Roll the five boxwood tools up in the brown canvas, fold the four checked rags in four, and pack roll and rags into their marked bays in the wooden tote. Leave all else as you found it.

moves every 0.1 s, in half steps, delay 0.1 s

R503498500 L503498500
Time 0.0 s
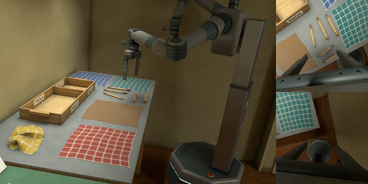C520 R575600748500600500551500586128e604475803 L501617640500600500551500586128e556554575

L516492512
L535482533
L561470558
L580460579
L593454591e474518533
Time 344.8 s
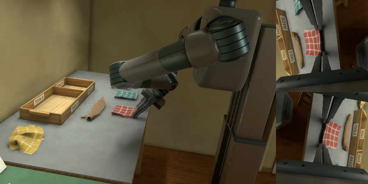C520 R516648596440579487420441511004e587548668 L511648568443580517580559489005e493573497

R506494497500500500513 L506494497500500500511
R510488498500500497519 L511490497500500497517
R516474498498500487500 L515476495498500487500
R517460497497500475506 L518462495497500475506
R508446494498500465500 L510448490496500463500
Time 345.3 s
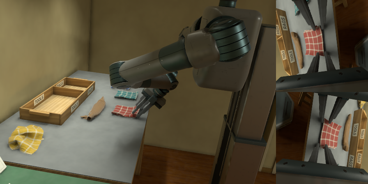C520 R517647596441580487419443511023e587546668 L512647568444581516581558489022e493573497

R500438492499498458508 L498438484496500458508
R481430488502496458500 L480428475495500456500
R463422484505492455500 L460420464495500456500
R446418476507488457503 L441416449495500459504
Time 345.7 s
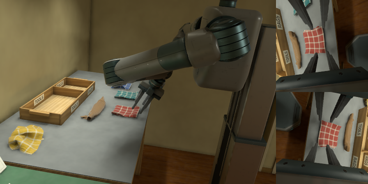C520 R517639596458590487410459511037e585541669 L513639566461591514591540488036e487568490

R433422466510482463500 L425422434496500463500
R424432455511478471500e362510474 L414432416496500472500
R419446445514474483500e356514465 L409448405497500480500
R417458443514472491500e363512461 L407462395
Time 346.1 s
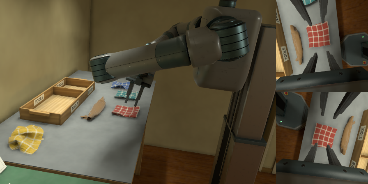C520 R508629594475596488403475505040e569541668 L504629559479597512596523487040e477561474

R415468438513472498500e370514454 L405470391497500494500
R415474438513472501500 L407476386
R414478437511472503500 L407478386496498499500
R413478434511470503500 L407480386
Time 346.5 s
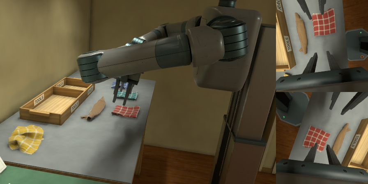C520 R494623584482598492403481487040e549543661 L488622542485598510598516486040e471555454

R412480433511470503500 L405480385496498499500
R415480436511472503500 L407480389e497460384
R422482443511474503500 L417482399497500497500
R437484453510478501500 L433484417
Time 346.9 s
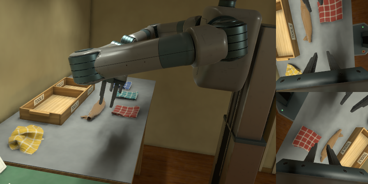C520 R481620575482598495406482472040e532544652 L474620525486599508598515487040e470550436

R461488468 L456488445
R480492484
hold
hold
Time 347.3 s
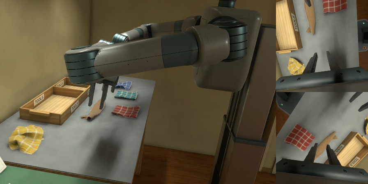C520 R473618569483598497409483462040e523544646 L465618515487599508598513487040e470547425

hold
hold
B500502500
B500512500
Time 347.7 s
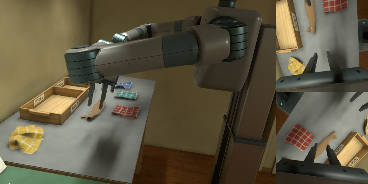C520 R472618569482598497409483462040e523544646 L465618514487599507598514487040e470546425

B500527500
B500544500
B500555500
B500560500
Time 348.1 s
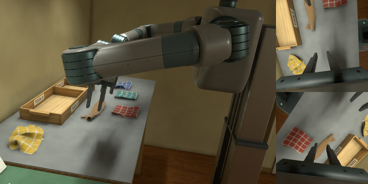C520 R471618564482598497409482462040e521544636 L464618509487599507598514486040e469546415

B500558500
B500551500
L504498510499500501500 B500538500
B500522500
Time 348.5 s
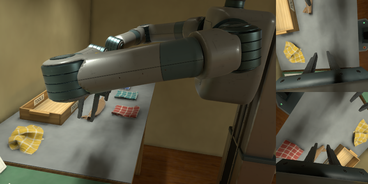C520 R468618535482598498409483462040e518544613 L460618480487599508598514487040e466546392

hold
hold
hold
hold
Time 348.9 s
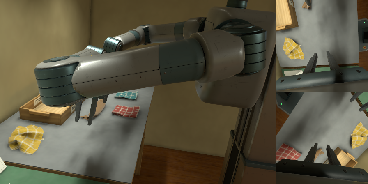C520 R467618530482598498409483462040e518544608 L460618476487599507598514487040e465546387

hold
hold
hold
hold
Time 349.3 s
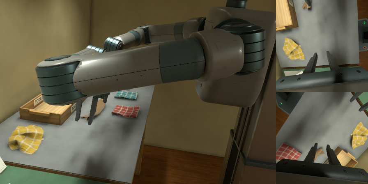C520 R467618530482598497409483462040e518544608 L460618476487599507598514487040e465546387

hold
hold
hold
hold
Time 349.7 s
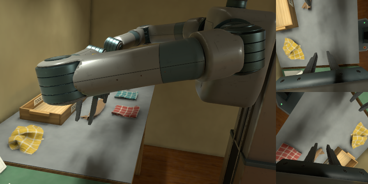C520 R467618531482598497409483462040e518544607 L460618476487599507598514487040e465546387

R477500486503492503500 L484504493501500499500
R450500477507482504500 L466510490500500497500
R417502462510472507500 L444516483501500496500
R396504453514466508500 L430522481501500493500
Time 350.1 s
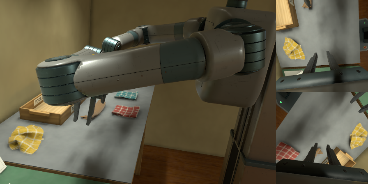C520 R463618529481598498411482457040e516544606 L457619476488599507598513487040e465547386

R385504446514462511500 L422524478501500493500
R381504445516460512500 L419524478501500493500
R381504445516460512500 L419524478501500493500
R380504446516458512500 L419524478
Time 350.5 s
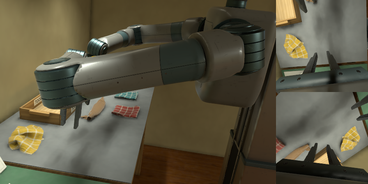C520 R446619522477597501422482440040e505544596 L445622473492599508599509487040e466547384

R379510451516458512500 L419526478503500494500
R377516455517458511500 L417526479503500494500
R377526461519458507500e443496407 L416526478501500493500
R378534469520460502500 L417524479
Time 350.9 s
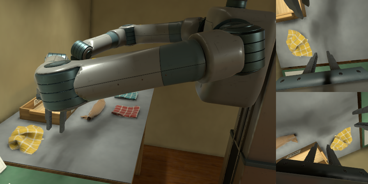C520 R428621514472596504438485423040e495543583 L433627469496600508599505487040e466549385

R379542476520460500500 L416524478500500494500
R382548482521462498500 L419524478500500494500
R392548486518464498500 L426522479500500494500e495504543
R408544490516468498500 L437520482501500496500e494502541
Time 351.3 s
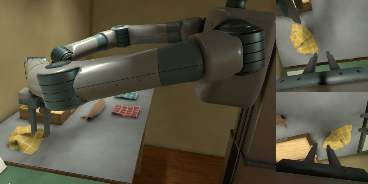C520 R409628510472596508455494411040e487544567 L420631466500600508599501487040e466550389

R438528493511478500500 L457512487e496502530
R465514497
hold
hold
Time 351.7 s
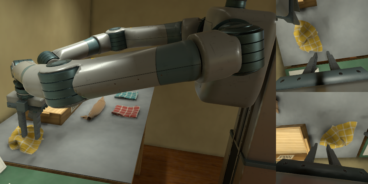C520 R399633509472595510466500406040e483546555 L413633464502600509599500486040e465550393

hold
hold
hold
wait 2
R504498501 L504498501
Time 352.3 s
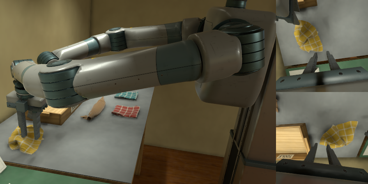C520 R398633509471595511466500406040e483546554 L413633464501600509599500487040e465550393

hold
hold
L501498501
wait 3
R487490499497496494497 L490490507500500500497
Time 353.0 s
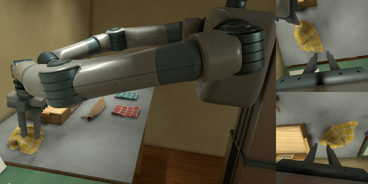C520 R399633509471595511466500406040e483546554 L413633465501600509599500487040e465550393

R472480498497492489493 L481484515497500500495
R459472494495488485500 L469476521
R456470494494488483500 L467476523
R469476495 L474480516
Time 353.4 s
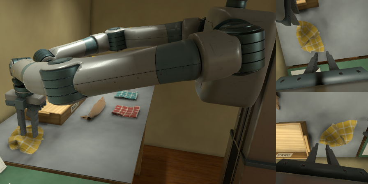C520 R395631509475596509469500405033e481545550 L410632466501600508599500487035e464549397

L486486512499500501500
hold
R501494499500498500500
hold
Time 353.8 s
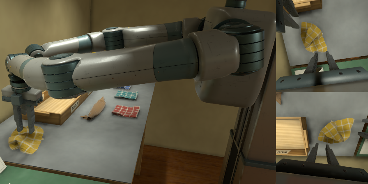C520 R391629509480598506472500404033e480544543 L407630468501600508599500487035e464548401

hold
hold
R503500500 L503500500
R503508500e498512484 L503508500e500510511
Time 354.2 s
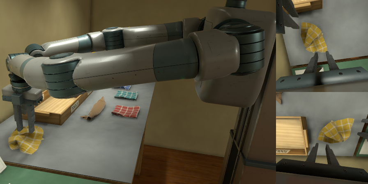C520 R391629508480598506473500404033e480544542 L407629469501600507599500487035e464548402

R503524500e498528484 L503524500e500526511
R504544501e498546484 L503544500e500544511
R503556500e500560483 L503558500e502558513
R503560500e500564483 L501560499e502562513
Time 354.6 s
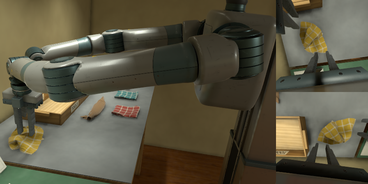C520 R391632508480598506473500404033e480547542 L407632469501600507599500486035e464550402

R503552500e500558486 L501552499e500558511
R504534501e498544490 L504534498e499544507
Re497528492 L504516498
hold
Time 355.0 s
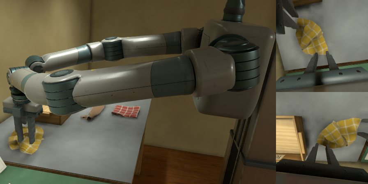C520 R391641508480598506473500404033e480555542 L407641468501600507599500486035e464559402

hold
hold
hold
R503508500 L501508501
R501520499 L501518501
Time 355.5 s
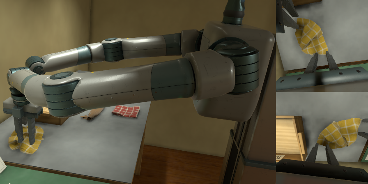C520 R391641509480598506473500404033e480557542 L407642468501600507599500487035e464560401

R499532499 L501530501
R499538499 L500538503
R499540499 L499540501
R500538500 L500536503
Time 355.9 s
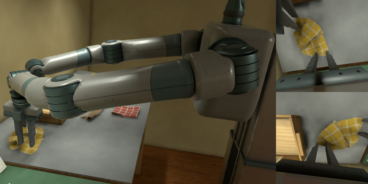C520 R390645508480598505473500404033e480559540 L406645469501600507599500487035e464562403

R500530500 L501530501
R503522500 L504522501
R504514498 L503514500
hold
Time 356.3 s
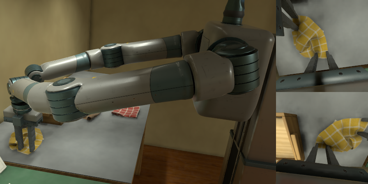C520 R389650508480598505473500404033e480562536 L406650469501600507599500486035e465565405

hold
R504504501 L501502499499500499500
hold
hold
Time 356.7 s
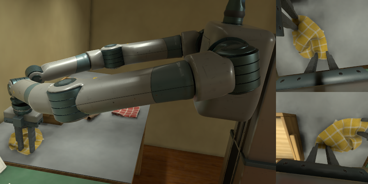C520 R389651508480598505473500404033e480563535 L406651469501600507599500487035e465566405

hold
R506504500501502499495 L504502498500500500494
R504504498501502499490 L504502498500500500490
L506502497
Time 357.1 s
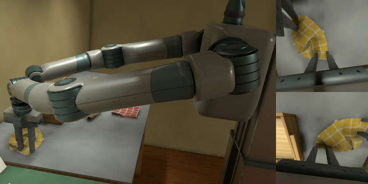C520 R389651508480598505473499404033e480563535 L406651469501600507599500487035e465566406

R503502497500500500496 L507502498500500500494
L508502497
R503502497500500500495 L508502497500500500495
R504502496 L508502497
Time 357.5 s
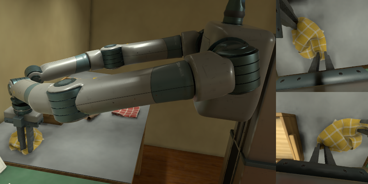C520 R389651508480598505473500404019e480563534 L407651469501600507599500486019e465566405

R504502496500500500496 L507502498500500500495
R503502494 L508502500
R504504496500500500497 L508502500499500499497
R503504494 L508502500
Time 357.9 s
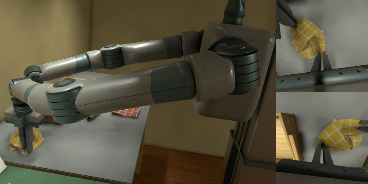C520 R389651507480598505473500404010e480563533 L407651469500600507599500487009e465566404

L510502498499500499495
R504502496
R504502496
L507502498
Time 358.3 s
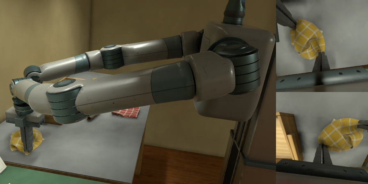C520 R389651507480598505473500404005e480563532 L408651469501600507599500487002e465566404

hold
hold
hold
hold
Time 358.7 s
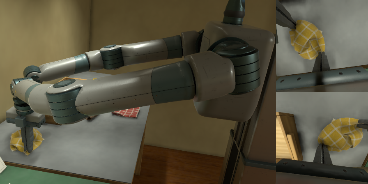C520 R389651506480598505473500404005e480563531 L408651469501600506599500486002e465566403

R510484501500506500500 L504484498
R513464504500512500500 L506462497500498500500
R517438508501520499495 L507436498500496500500e488466492
R522418512500526497500 L507416498e487454488
R526408514499530499500 L511406500497496500500e487450493
